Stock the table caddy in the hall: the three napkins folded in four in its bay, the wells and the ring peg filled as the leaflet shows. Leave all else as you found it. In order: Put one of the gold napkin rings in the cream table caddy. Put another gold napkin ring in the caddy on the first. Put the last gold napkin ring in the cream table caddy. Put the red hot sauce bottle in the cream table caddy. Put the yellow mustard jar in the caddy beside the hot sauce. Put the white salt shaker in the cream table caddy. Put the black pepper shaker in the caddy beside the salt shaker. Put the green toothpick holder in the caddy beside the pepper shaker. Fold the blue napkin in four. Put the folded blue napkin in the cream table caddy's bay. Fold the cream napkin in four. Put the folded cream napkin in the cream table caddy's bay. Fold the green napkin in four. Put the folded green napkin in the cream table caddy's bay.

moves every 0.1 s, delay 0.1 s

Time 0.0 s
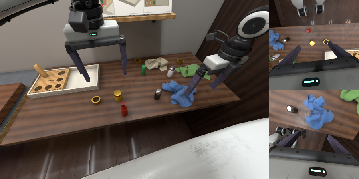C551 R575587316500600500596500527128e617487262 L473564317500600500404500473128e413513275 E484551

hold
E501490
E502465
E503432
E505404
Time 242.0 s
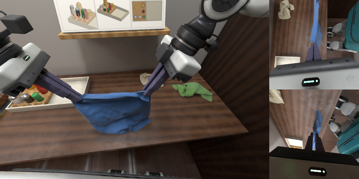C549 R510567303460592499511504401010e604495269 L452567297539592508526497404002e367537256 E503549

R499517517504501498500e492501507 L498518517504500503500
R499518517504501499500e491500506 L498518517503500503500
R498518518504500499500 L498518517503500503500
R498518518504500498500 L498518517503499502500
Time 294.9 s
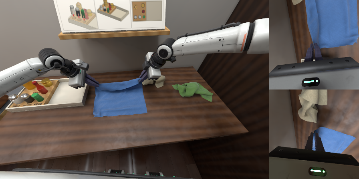C549 R510602358469589533510538408010e582513290 L443606351524589539510538408007e377553269 E503549

hold
hold
hold
R500500498499500500500 L500500498499500500500
R501501495498501500500 L500500496497500500500
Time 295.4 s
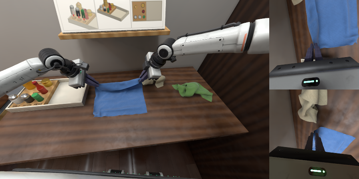C549 R510602358469589533510538408010e583513290 L443606351524589539510538408007e377553269 E503549

R501501491496501499500 L500499494495500500500
R501501488494500499500 L501499491494500500500
R501501485493500498500 L501500489493500501500
R503502483492500498500 L501500488492499501500
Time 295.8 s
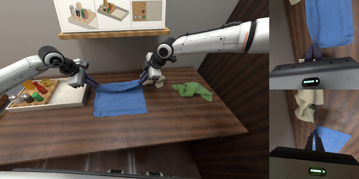C549 R510603355470591528510532406010e583513290 L443606348524591533510532406007e378553270 E503549

R502503483492500498500 L501500487492499500500
R502504483492500498500 L501501486492500500500
R501504483491500498500 L502502486492500500500
R501505484491500498500 L502503486492500500500
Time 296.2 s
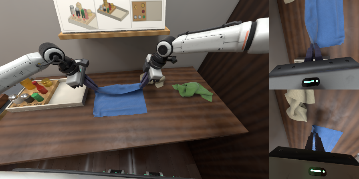C549 R511604347473595517510520403010e583514290 L443606343523595522510520403007e379552272 E503549

R502506484492500498500 L501504486492500500500
R502506484492500499500e497501501 L501505485492500500500
R502507484491500499500e496503502 L501505485492500500500
R502507485491500498500 L501505486492500500500
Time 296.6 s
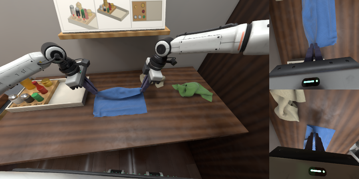C549 R512606340475597504511507401010e582515290 L444607336523597510510508401007e380552273 E503549

R501508487492500498500 L501505488493500500500
R501507489493500498500 L501505489494500500500
R501504491494500499500 L501504491495500500500
R501502494497500499500 L500503495496500500500
